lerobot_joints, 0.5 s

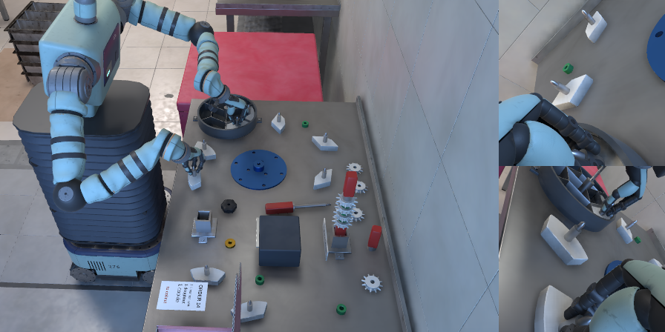R joints 9 52 -2 127 92 -87 7, 398 -260 43, 0 -1 -100, 62 79 -1, 6, tips 12 27 104, 18 45 106, 3 48 105. L joints 79 20 -71 92 76 -123 142, 522 -24 54, -1 2 -100, -95 -31 1, 6, tips 13 -27 104, 18 -43 106, 4 -49 105. Torso joints 188. Base. Camera 626 -1315 1089, -4 72 -69, 100 5 0
{"right_j1.pos": 8.9, "right_j2.pos": 52.2, "right_j3.pos": -1.9, "right_j4.pos": 127.0, "right_j5.pos": 92.0, "right_j6.pos": -87.0, "right_j7.pos": 7.3, "right_grip.pos": 8, "right_thumb_x.pos": 12.5, "right_thumb_y.pos": 27.3, "right_thumb_z.pos": 104.5, "right_index_x.pos": 17.7, "right_index_y.pos": 44.6, "right_index_z.pos": 106.2, "right_middle_x.pos": 3.2, "right_middle_y.pos": 47.9, "right_middle_z.pos": 105.4, "left_j1.pos": 79.0, "left_j2.pos": 20.1, "left_j3.pos": -70.9, "left_j4.pos": 91.5, "left_j5.pos": 76.0, "left_j6.pos": -122.9, "left_j7.pos": 142.1, "left_grip.pos": 8, "left_thumb_x.pos": 12.8, "left_thumb_y.pos": -27.3, "left_thumb_z.pos": 104.4, "left_index_x.pos": 18.4, "left_index_y.pos": -43.3, "left_index_z.pos": 105.7, "left_middle_x.pos": 4.0, "left_middle_y.pos": -49.0, "left_middle_z.pos": 105.2, "t1.pos": 187.7, "forward.pos": 0.0, "left.pos": 0.0, "turn_left.pos": 0.0}

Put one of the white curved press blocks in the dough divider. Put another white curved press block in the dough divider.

{"right_j1.pos": 19.3, "right_j2.pos": 61.3, "right_j3.pos": -1.9, "right_j4.pos": 131.2, "right_j5.pos": 104.6, "right_j6.pos": -91.6, "right_j7.pos": 17.2, "right_grip.pos": 0, "right_thumb_x.pos": 14.4, "right_thumb_y.pos": 38.5, "right_thumb_z.pos": 101.4, "right_index_x.pos": 16.7, "right_index_y.pos": 36.2, "right_index_z.pos": 103.4, "right_middle_x.pos": 4.1, "right_middle_y.pos": 42.8, "right_middle_z.pos": 103.3, "left_j1.pos": 82.6, "left_j2.pos": 23.9, "left_j3.pos": -67.8, "left_j4.pos": 97.8, "left_j5.pos": 85.2, "left_j6.pos": -129.8, "left_j7.pos": 146.2, "left_grip.pos": 34, "left_thumb_x.pos": 12.7, "left_thumb_y.pos": -15.7, "left_thumb_z.pos": 104.5, "left_index_x.pos": 18.3, "left_index_y.pos": -60.7, "left_index_z.pos": 105.5, "left_middle_x.pos": 4.0, "left_middle_y.pos": -61.6, "left_middle_z.pos": 105.3, "t1.pos": 187.3, "forward.pos": -0.1, "left.pos": 0.1, "turn_left.pos": 0.0}
